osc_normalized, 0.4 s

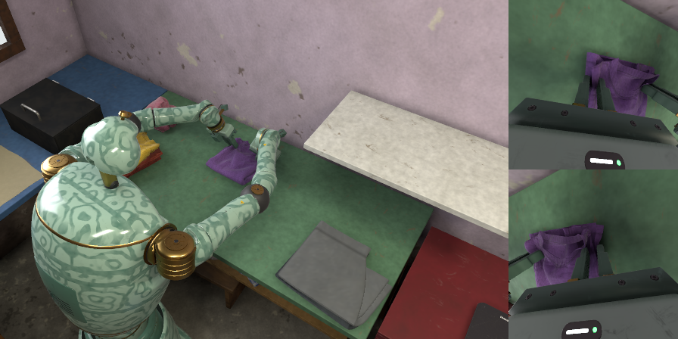R 744 -63 20, 31 32 -89, 14 -95 -29, 16. L 739 84 19, 35 -30 -89, -4 -95 30, 14. Base. Camera -298 -815 1296, 55 42 -72, 60 -80 0

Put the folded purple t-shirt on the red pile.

[-0.005, 0.028, -0.004, 0.000, 0.000, 0.000, 0.86, 0.001, -0.031, -0.003, 0.000, 0.000, 0.000, 0.86, 0.000, 0.000, 0.000]
